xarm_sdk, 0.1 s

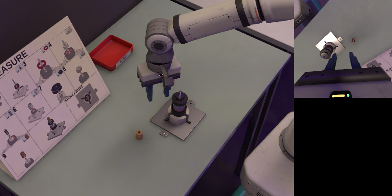R 432 291 168, 0 0 -100, 46 89 0, 40. Base. Camera -106 903 1108, 45 -47 -76, -73 -69 0
arm.set_servo_cartesian([431.8, 290.8, 167.7, -180.0, 0.2, 152.8])
arm.set_gripper_position(307)
base.move(0.0, 0.0, 0.0)

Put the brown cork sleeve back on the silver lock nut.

arm.set_servo_cartesian([444.4, 334.3, 143.4, -180.2, -0.2, 177.3])
